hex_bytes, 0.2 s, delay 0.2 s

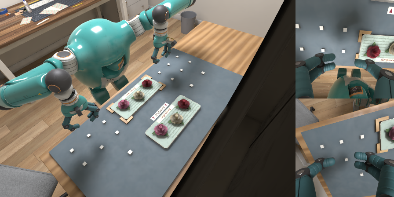R -293 588 380, -1 100 0, 78 1 62, 40, tips 0 -29 130, 12 28 130, -12 28 130. L 28 594 760, 0 100 -2, -63 -1 -77, 41, tips 0 30 130, 12 -28 130, -12 -28 131. Base. Camera 715, -6 77 64, 100 7 0

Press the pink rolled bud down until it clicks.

800800800800800800ACE80080080080080080080080080080279F7FA800800800AD1800800800800800800800800800800800800
